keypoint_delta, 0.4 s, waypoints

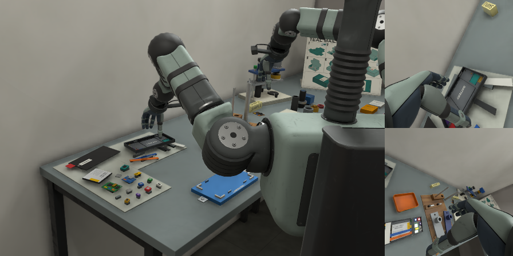R 252 344 1248, 0 100 0, -9 0 100, 81, tips 13 -10 103, 18 89 104, 3 90 105, -11 90 102. L -103 548 1283, -1 100 0, 45 0 -89, 81, tips 12 9 104, 18 -88 105, 3 -88 105, -11 -88 103. Base. Camera 618, 2 38 92, 100 -5 0

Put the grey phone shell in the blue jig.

R500500501 L480525516525497510488503485t500502500i500498500m500499500r500498500 B500500500
